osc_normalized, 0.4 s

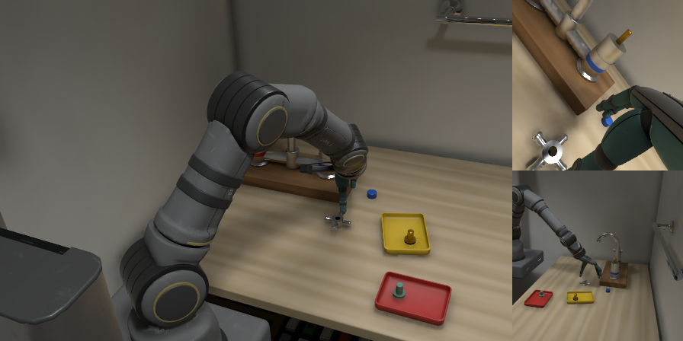R 545 -110 63, 1 0 -100, 98 18 1, 80, tips 13 -7 104, 18 86 105, 3 85 105. Base. Camera -385 -404 763, 74 40 -54, 43 -90 -8

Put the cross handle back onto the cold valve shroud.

[-0.076, 0.040, -0.068, -0.002, 0.000, -0.042, -0.98, 0.000, 0.000, 0.000, 0.000, 0.000, 0.000, 0.000, 0.000, 0.000, 0.000, 0.000, 0.000]
